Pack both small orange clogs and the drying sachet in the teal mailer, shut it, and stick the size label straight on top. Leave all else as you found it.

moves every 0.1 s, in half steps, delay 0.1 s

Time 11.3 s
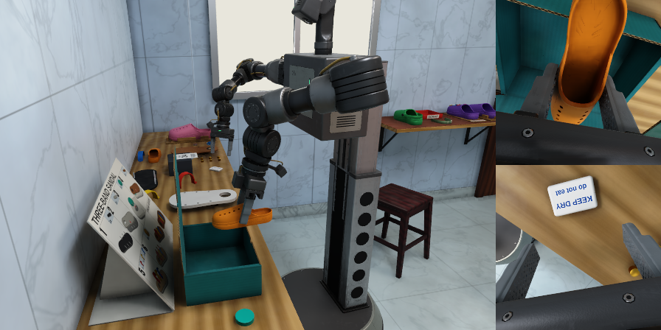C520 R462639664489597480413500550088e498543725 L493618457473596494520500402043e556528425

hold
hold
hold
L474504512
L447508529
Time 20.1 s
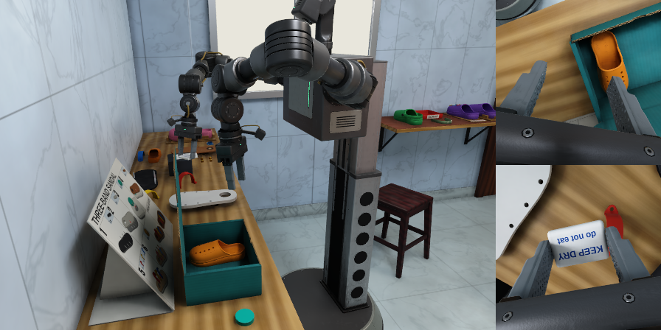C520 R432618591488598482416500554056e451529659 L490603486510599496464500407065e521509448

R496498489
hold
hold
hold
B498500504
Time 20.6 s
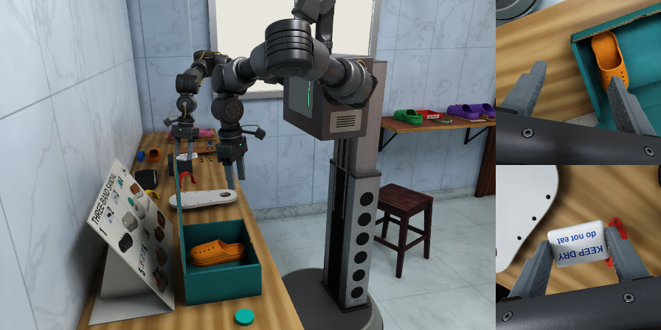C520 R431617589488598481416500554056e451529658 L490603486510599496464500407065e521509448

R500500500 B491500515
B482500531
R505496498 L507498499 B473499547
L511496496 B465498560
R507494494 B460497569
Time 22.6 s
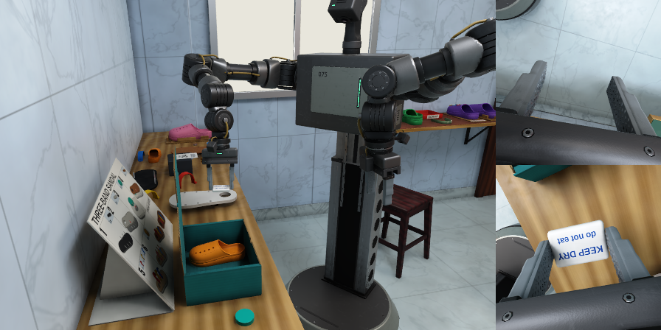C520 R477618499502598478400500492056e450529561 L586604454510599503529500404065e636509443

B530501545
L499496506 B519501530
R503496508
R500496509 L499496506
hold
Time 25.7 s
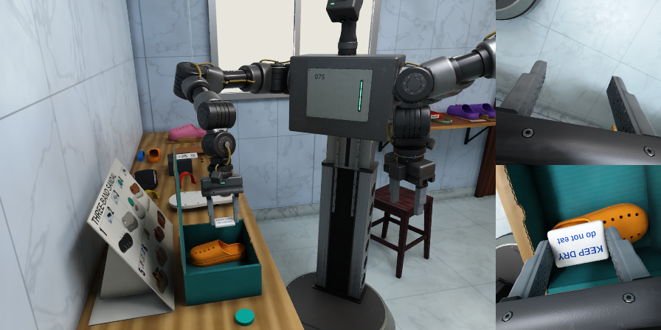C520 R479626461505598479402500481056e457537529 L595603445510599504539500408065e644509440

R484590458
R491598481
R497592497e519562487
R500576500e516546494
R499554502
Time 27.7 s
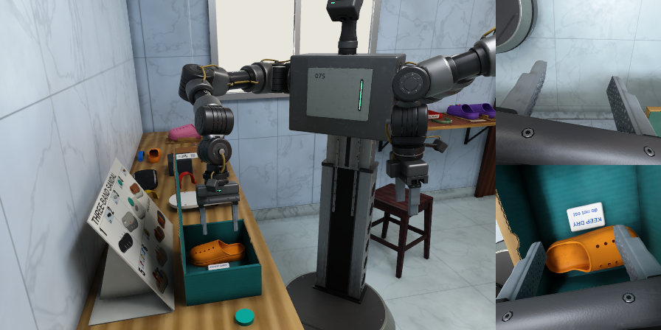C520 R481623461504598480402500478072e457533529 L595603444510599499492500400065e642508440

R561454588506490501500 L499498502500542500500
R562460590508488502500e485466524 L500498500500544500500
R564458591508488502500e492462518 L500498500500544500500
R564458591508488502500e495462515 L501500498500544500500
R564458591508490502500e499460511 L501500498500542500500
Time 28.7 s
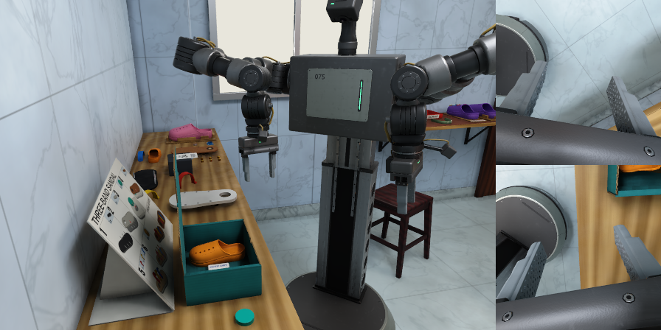C520 R508603501503599490407499462072e456513535 L595603444509599494440500420065e642507440

hold
R502500501
hold
hold
hold
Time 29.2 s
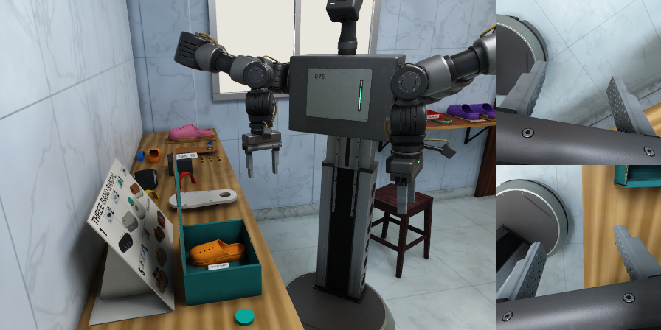C520 R509603502504600491408500462072e457512535 L594603444509599494441500419065e642507440

hold
R502500501 L502500501500502500500
hold
hold
hold
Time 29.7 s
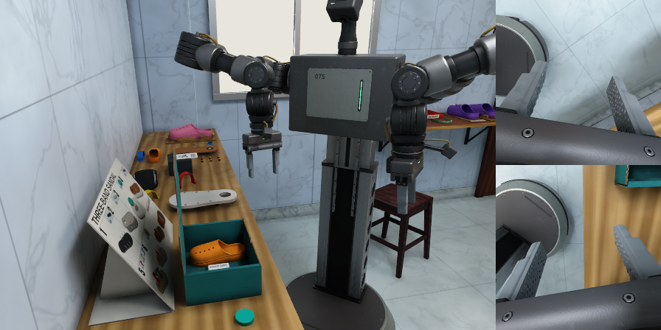C520 R510603502504600491408500462072e457512535 L595603444509599494440500420065e643507440

B500500498
B498500493
B496500485
B494500477
L497498505 B492500469
L497498503 B490500462
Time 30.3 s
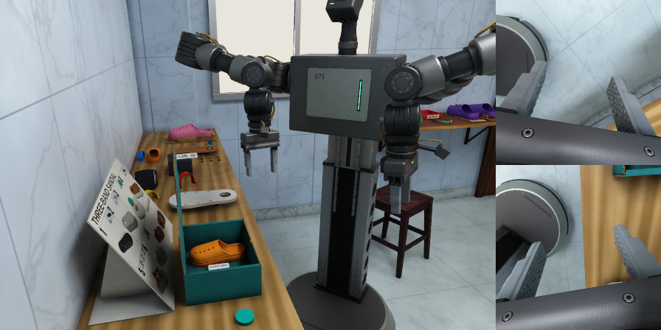C520 R507603508503600491406500467072e456512546 L589603446508599494436500423065e634507439

B488500455
R499498502 B486501449
B484501443
R500498504 B483501437
R500500504 B482501432
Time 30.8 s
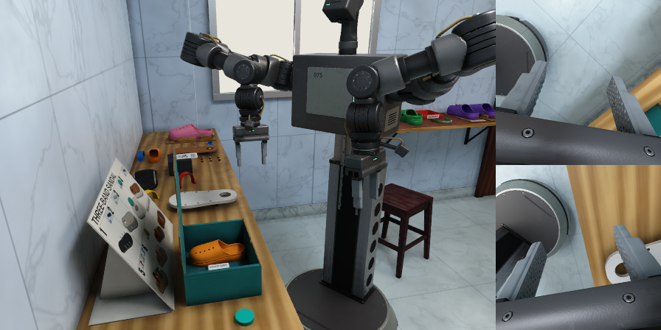C520 R499603531501600490401500485072e457512580 L567603454507599492422500437065e610507439

L499500502 B481501427
B480501423
L499500502 B480502418
B479502416
B479502416
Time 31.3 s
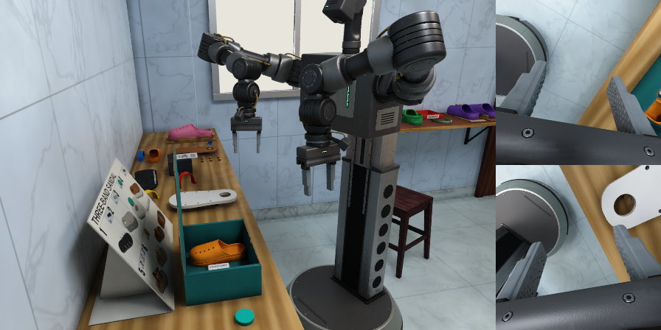C520 R497603567499600490401500514072e470512627 L540603474504599491408500461065e576507448

R502500501500502500500 B478502416
B479502416
L501500498502500501500 B478502415
R500498500 B479502417
B480502421
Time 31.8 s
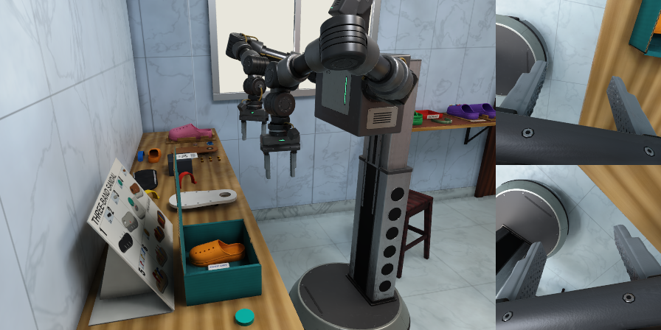C520 R506603606496600491410500544072e499512671 L518603504501600490400500492065e545507467

B481502424
B482502429
B483502434
L502500496 B484502439
B486502444
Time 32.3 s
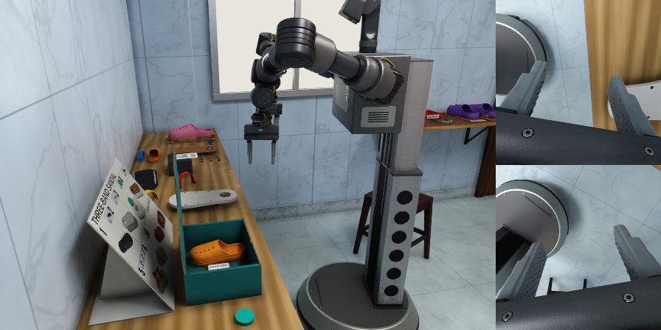C520 R522603635493600493425500566072e532512699 L508603534499600490402500518065e524507490

R501500498 B488501451
B490501458
R497500497500498500500 B491501465
B493501471
L501500498 B496501479
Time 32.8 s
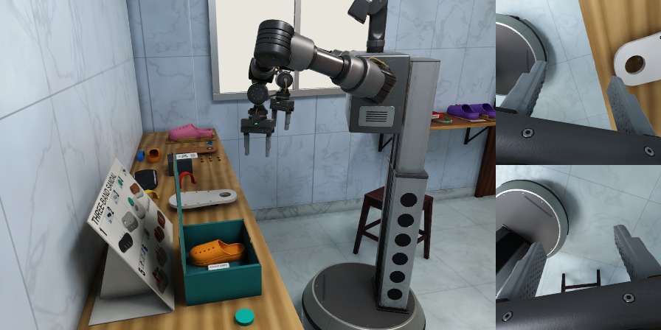C520 R536603650492599494436500577072e553512710 L505603552497600491406500534065e515507505

R501500498 B498501487
L499500497 B500501492
B504501490
R498500499 B509501482
B515501470
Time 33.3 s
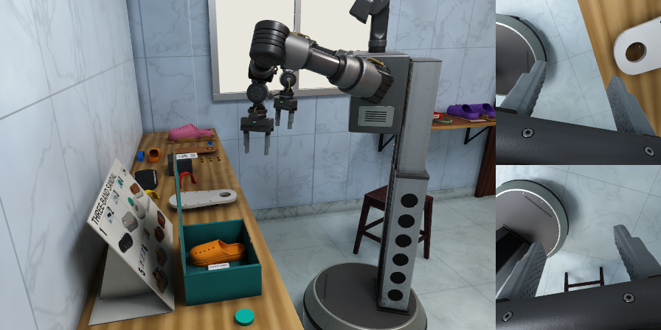C520 R538603653492599494439500579072e556512713 L504603555496600491407500537065e512507509

L497502505 B520500458
R499502506 B525500447
B529499437
B534498428
L501498503 B538497420
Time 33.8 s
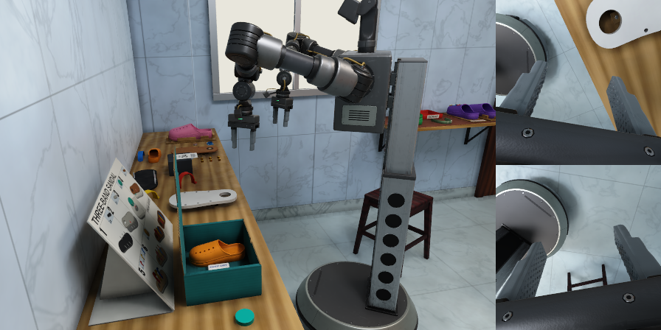C520 R535603669491600495450500587072e563512728 L489603577495600492413500549065e487507533

B541496415
R500502504 L499500506 B544496411
B546495409
B548495408
R502500501500502500500 B549494407
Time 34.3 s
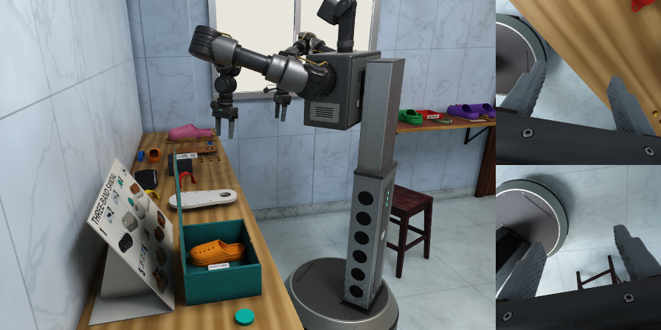C520 R540603701490600498476500597072e583512751 L469603627493600493430500572065e454507586

B549494409
B548494412
B547494416
B544495422
B543495427
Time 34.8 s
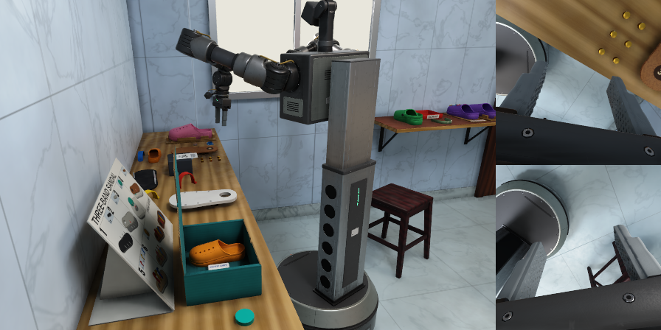C520 R555603735490600501509500600072e611512767 L464603686492600495457500590065e438507651

B540495433
B536496439
L501498498 B531496449
R500498496 L500498496 B527497457
B523497464
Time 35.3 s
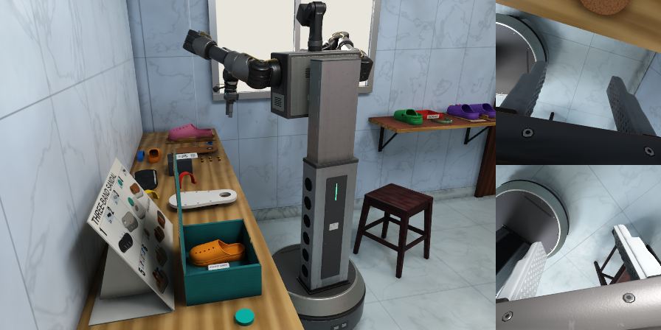C520 R573603756491600503533500595072e634512774 L473603731491600497479501598065e439507700

R497498497500498500500 B518497473
L497500497 B512498481
B506498491
hold
R498496495 L499498493
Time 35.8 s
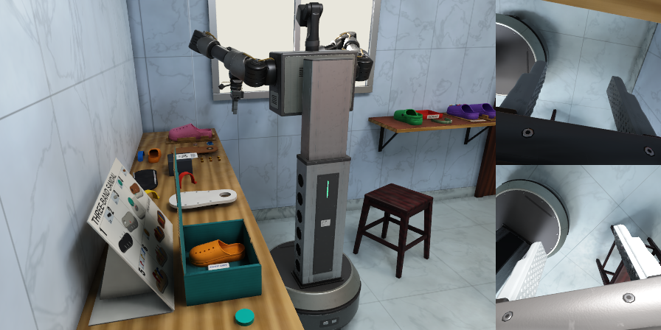C520 R579603763491600503539501592072e639512776 L477603745490600498486501599065e440507713

L500498496
hold
R501502503
hold
hold
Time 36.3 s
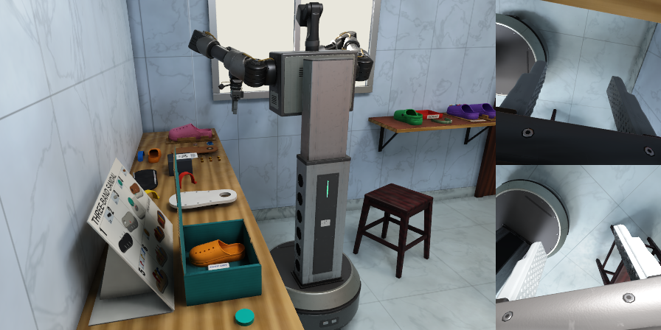C520 R579603763491600504539500592072e640512776 L478603744490600498487500599065e440507713

hold
hold
hold
hold
L479506493503492499528 B500500500
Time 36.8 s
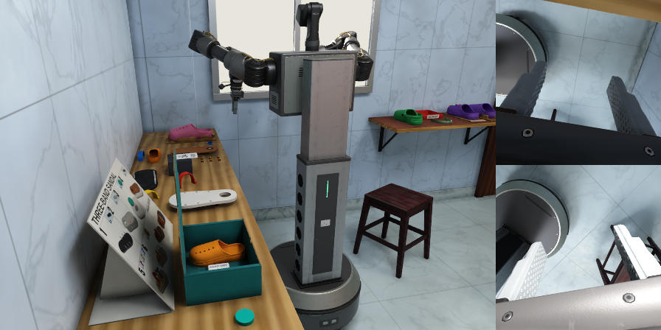C520 R579603762491600504539500592072e640512776 L478603744490600499487500599065e440507713

L457512484503482497500
L429518476506470496500
L414522471507464494500
L407524468510462493500
L406524470510462493500
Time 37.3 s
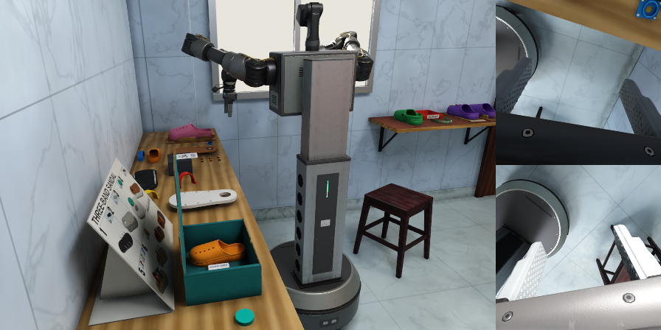C520 R579603762491600504539500592072e640512776 L464607740494600501467497594093e427514699

L406522470509460495500e445530404
L407524468507460494500
L408522471509462495500
L406524470509462495500
L406524470509460495500
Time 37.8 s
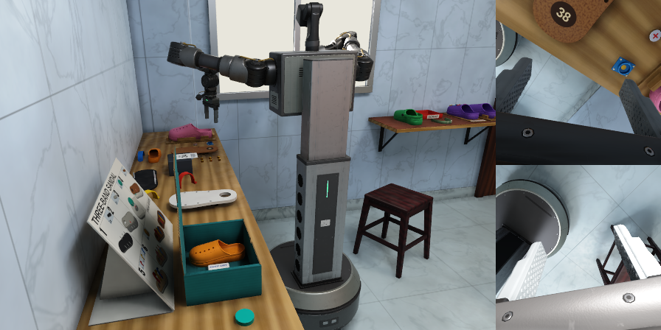C520 R579603762491600504539500592072e640512776 L441612733498600507438493578093e416523676

L407524468507462494500
L407524468507462494500
L408524471509462495500
L408524471509460495500
L405522472509460495500
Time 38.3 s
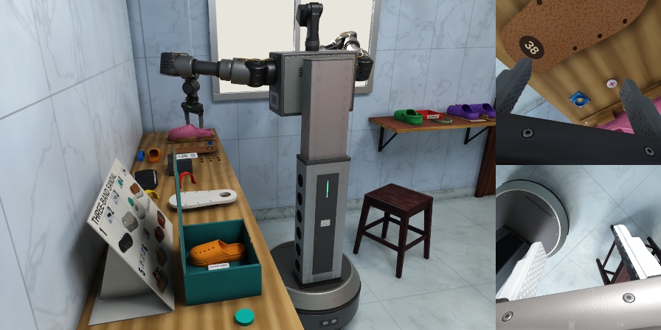C520 R579603762491600504539500592072e640512776 L419618725499599513416492554093e412533657

L406522470509462495500
L404524469509462495500
L406524470509460495500
L406522470509460495500
L406522470509460495500
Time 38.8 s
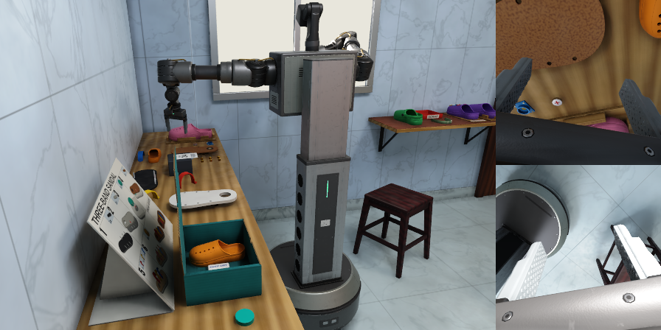C520 R579603762491600504539500592072e640512776 L396624718499598520403494523093e412538648

L403522471509462495500
L405524472509462495500
L410522472507462494500
L425518476506468496500
L444512483505478498500
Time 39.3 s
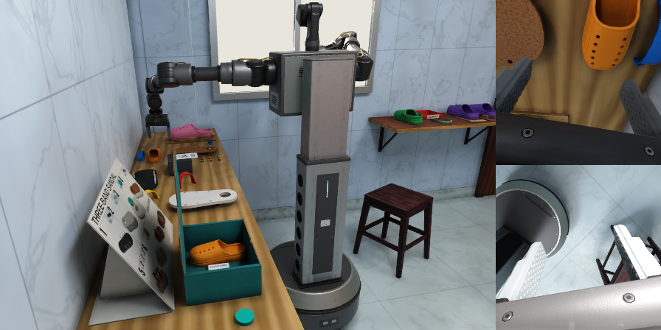C520 R579603762491600504539500592072e640512776 L373630711497597526400499491093e412540648

L469506490503488499500
hold
hold
hold
hold
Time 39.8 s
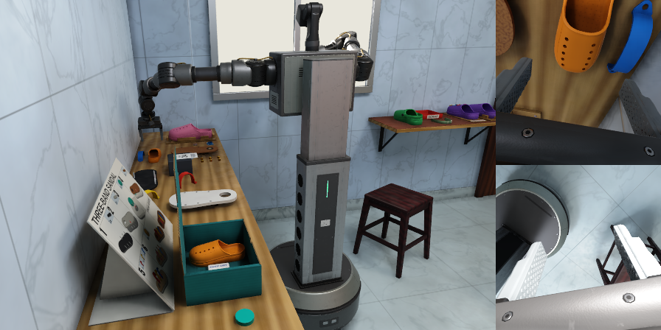C520 R579603762491600504539500592072e640512776 L368631709496596527401500483093e412541649

hold
L502502501
hold
L502500501
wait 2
L507514485500500500489
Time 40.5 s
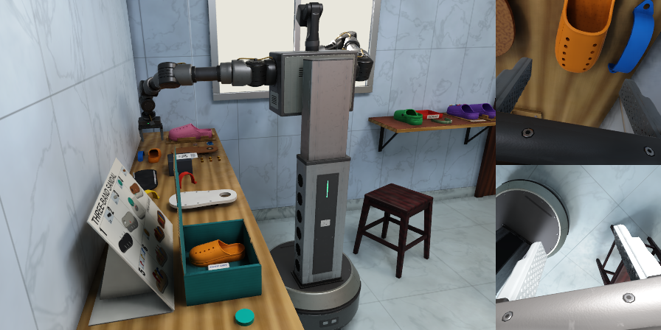C520 R579603762491600504539500592072e640512776 L368631709496596527401500483093e412541649

L513530473
L517554464
L514568469
L509572484
L503564503e501522527
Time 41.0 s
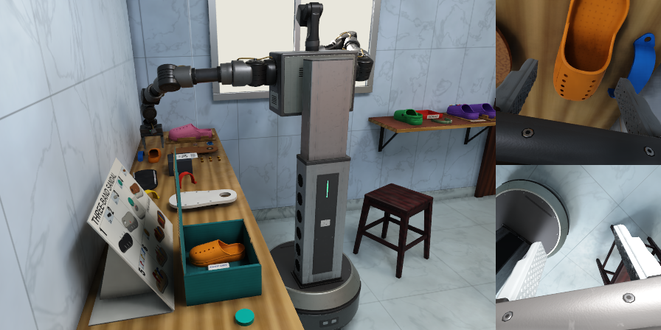C520 R579603762491600504539500592072e640512776 L371644703496596527401500483082e412544647

L499550513
L499536511
L499518506
hold
hold
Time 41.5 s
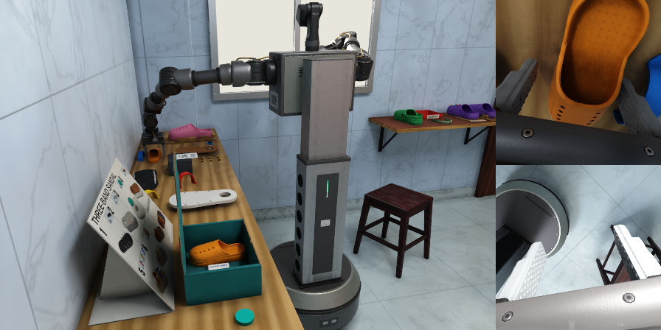C520 R579603762491600504539500592072e640512776 L371652705496596527401500483082e412547652

L500498500502500501460
L500498500502500501460
L500500500500500500460
L500500500500500500461
hold
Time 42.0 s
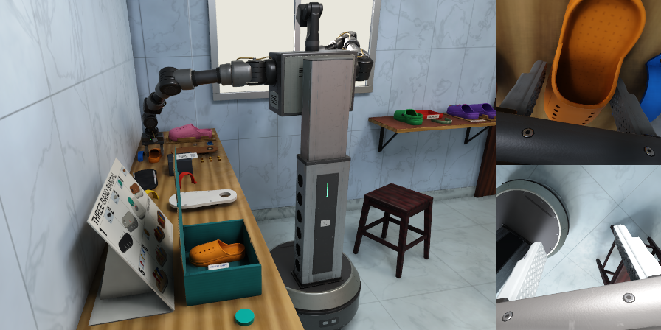C520 R579603762491600504539500592072e640512776 L370652705496596527401500483060e412547651

hold
hold
hold
hold
hold
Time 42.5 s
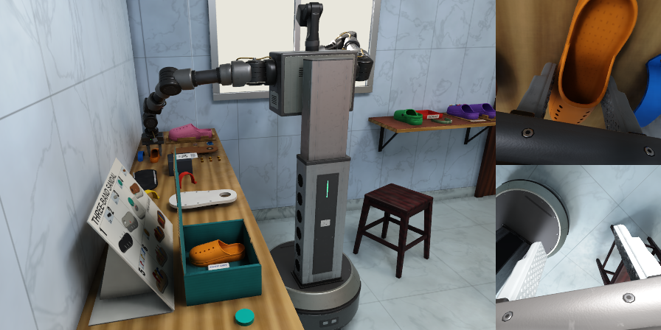C520 R579603762491600504539500592072e640512776 L370652705496596528401500483045e412547651

hold
hold
R501496522503500508507 L503474495500500500495
R502492547508502517500 L503446488
R505488575512504526500 L502414490
R507484589516504532500 L506396496
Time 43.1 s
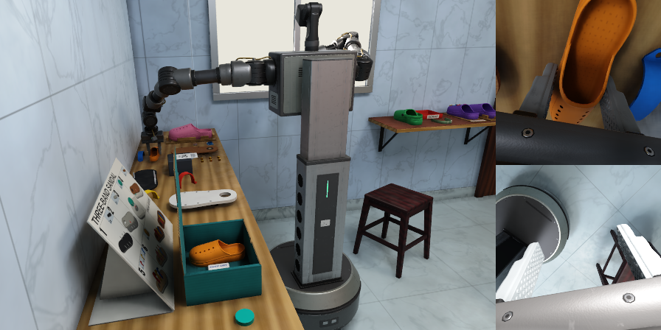C520 R579602768484599507540500592079e648514775 L370646704496596528401500483043e412544645

R508482598517504534500 L516386512
R506482602517504534500e597538481 L530390525
R503480603517504534500e590538477 L560420541498498499500
R504480601519504535500e582544476 L586454553
R504480601518504537500e573550476 L604480561498496499500
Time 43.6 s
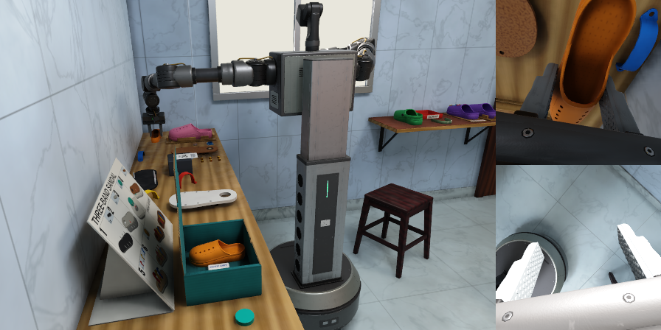C520 R580597792458589520543499590079e670524771 L378622709495596527402500482043e413541639

R507480600518504537500e564550476 L609490565
R506478602516504536500e552546478 L611494564
R506478602519504535500 L611496564501498498500
R503478598517504534500 L609494564501496498500
R504476592517504534500 L608494563e500482568
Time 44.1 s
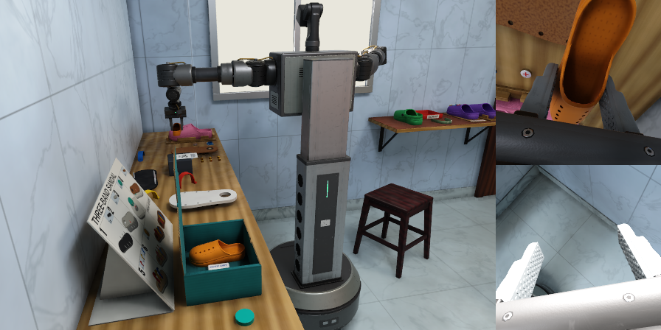C520 R581593816436569534546499589079e682535766 L405620724494596527402500480043e412540648

R504480577513504528500 L609494564500498500500
R505486557511502523500 L609494564500498500500
R501492531 L609496564500496500500
L609496564
L608494563500496500500e524482615
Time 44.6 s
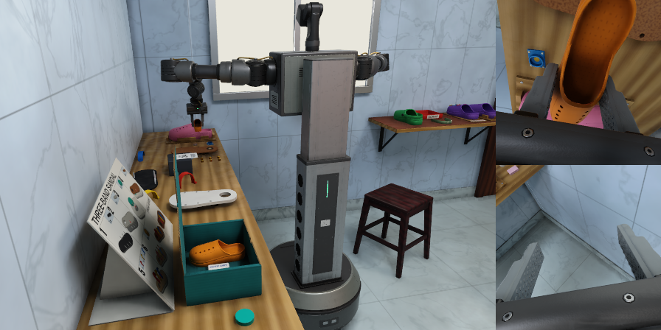C520 R583589831426553540548500588079e684541765 L431619740493596527403500477043e413536670

L608494561e530480613
L610492562501498498500e540482618
L609492564501498498500e549484617
L611494564501496498500
L609496564
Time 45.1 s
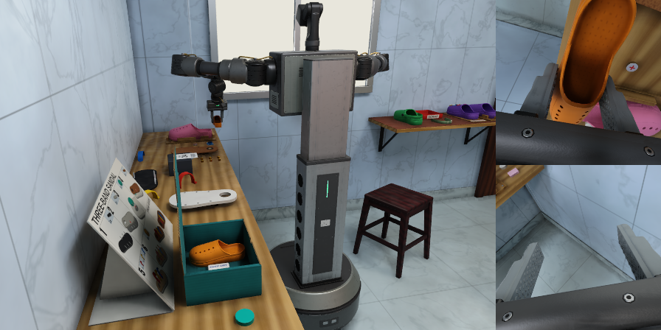C520 R582589831426553540548500588079e683541765 L457617755493596527403500475043e423532699

L610494562500498500500e576486612
L610494562500498500500e589470609
L609492564500496500500e595466601
L608494563
L608492563500496500500
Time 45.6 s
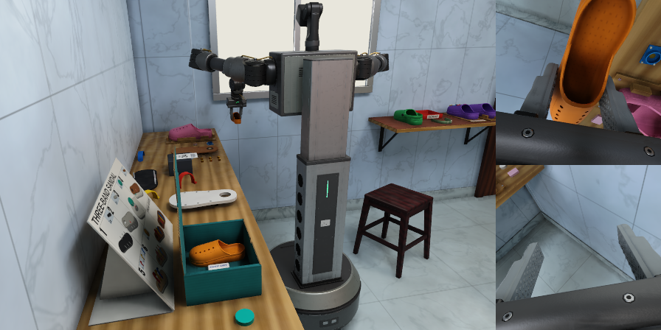C520 R582589831426553540548500588079e683541765 L484616770492596526404500472043e444527724

L605494559
L586494548
L567496537
L536498521503498499500
hold
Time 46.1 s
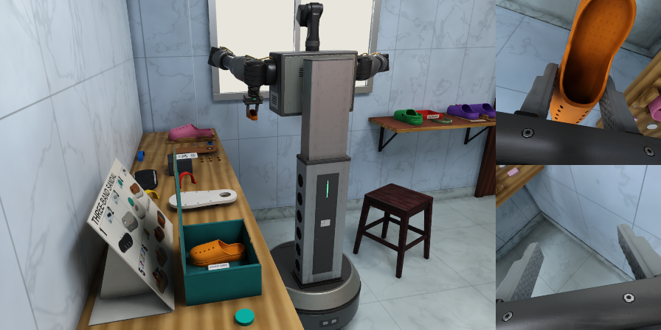C520 R582589831426553540548500588079e683541765 L505615783492596526404500471043e462527737

L500500500
hold
hold
B499500500
B494500502
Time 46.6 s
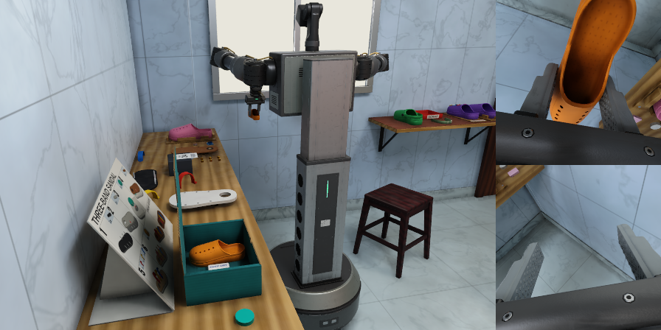C520 R582589831426553540548500588079e684541765 L506615783492596527405501470043e462527737

B488500504
B481500506
B474500507
B467500509
B461500510
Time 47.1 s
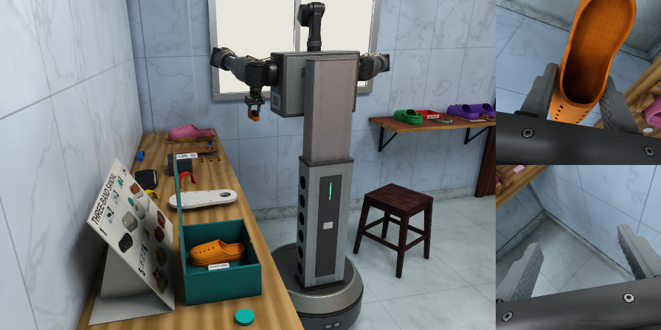C520 R581589822425553539546500589079e684541757 L505615773492596526405500468043e463527724

B456500513
B451499515
B445499517
B441499516
B437499517
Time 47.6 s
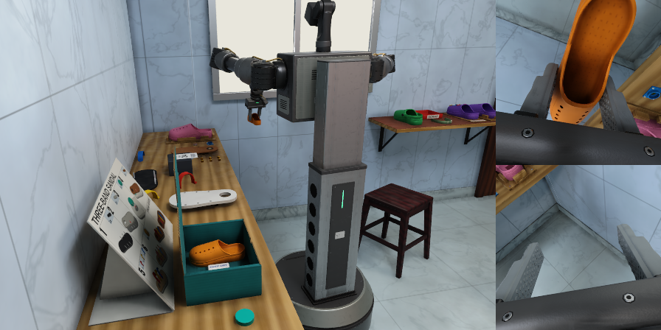C520 R579589798423553535541500591079e685541737 L506615745490596526407501463043e467527692

B434499519
B431499520
R498500499 L498500499 B427499521
B426498523
B425498523
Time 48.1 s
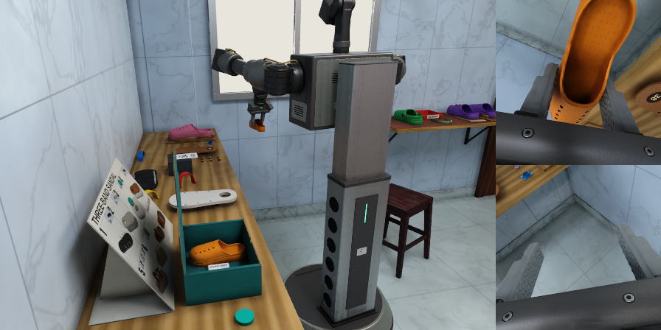C520 R578589763421553529535500594079e688541710 L509615705488596525410500457043e474528648

B425498521
B424499520
B425499521
L503498499 B426499522
B427498523
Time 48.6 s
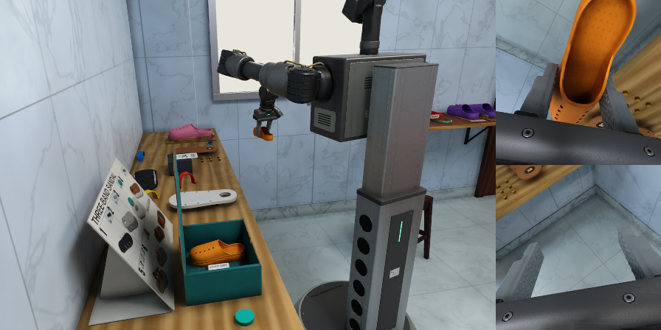C520 R581589726418553523527500596079e695541681 L517615662486596524414500450043e486527603

B430498521
B433499519
B437499516
B441499517
B446499516
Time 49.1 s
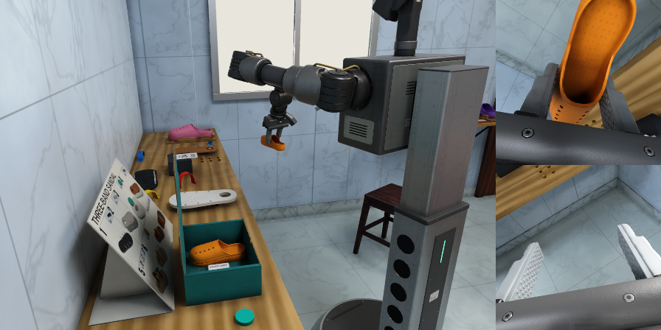C520 R585589691417553517520500598079e702541657 L526615623485596523418500443043e499527563

B450499514
R499502502 B455499513
B461499511
L501500503 B468500508
B474500506
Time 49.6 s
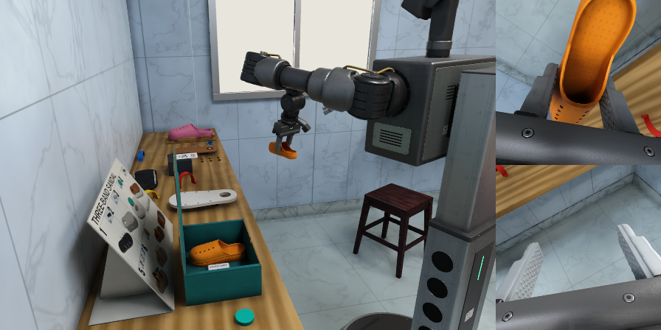C520 R590589668416553513515500599079e708541641 L534615597483596523421501439043e509527538

B480500506
B487500506
B494500503
B498500504
B500500511
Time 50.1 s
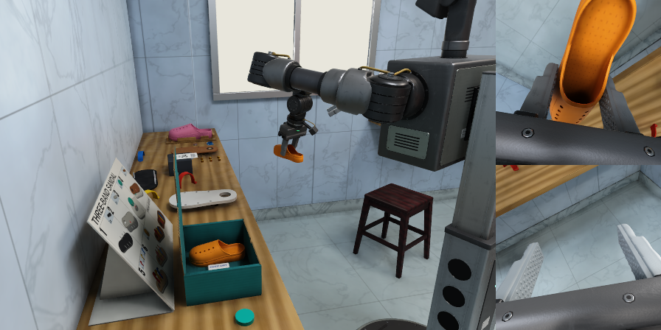C520 R592589661416553512514500599079e709541636 L537615590483596522421501438043e512527531

B501500521
R496498498 L497500497 B502500530
L495500496500500500500 B502500539
B502500548
R496500498 L499500497 B502500555
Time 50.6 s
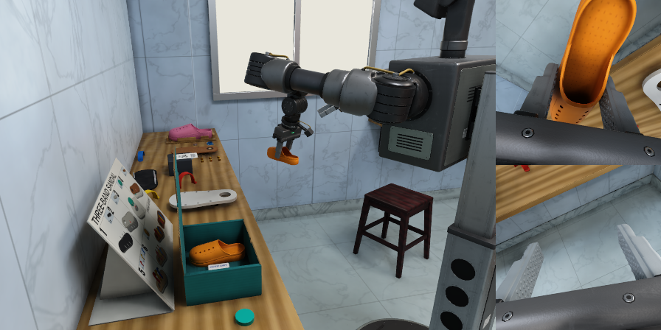C520 R575589656415553503504500600079e692541643 L527615579481596520428500431043e508527516

B502500562
B502500567
L499498497 B503500573
B504500578
R497500497 B504500581
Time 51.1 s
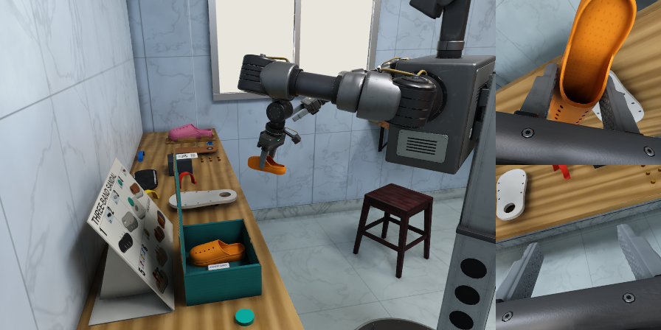C520 R537589635417553483480500598079e651541651 L509615549477596515446500416043e506527482

B503500583
L501500498 B503500585
B503500585
B504500584
B504500582
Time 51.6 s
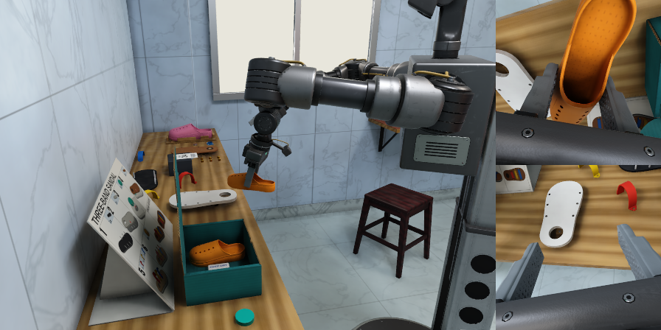C520 R497589596426553459451500587079e602541646 L497615506473596507474500403043e514527441

B503500580
B503500575
B503500571
B503500563
R501500503 B502500557
